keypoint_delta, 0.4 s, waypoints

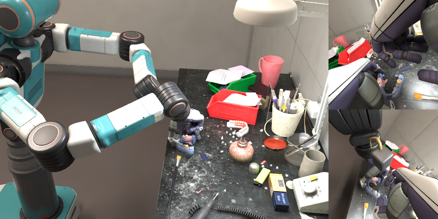R 64 656 863, 0 100 0, 55 0 84, 16, tips 17 23 105, 17 72 105, 6 36 87, -9 31 78, -18 32 70. L 75 715 922, 13 94 -31, -93 0 -38, 77, tips 15 -3 122, 21 -93 122, 4 -96 122, -12 -89 119, -28 -88 105. Camera 735, 0 54 84, 100 0 0

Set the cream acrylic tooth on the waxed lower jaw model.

R459467462490500499508500500t499496501i500504500m500500499r500500498l500501500 L498469502488501495514501506t500508500i500494498m500494500r500492500l500491497
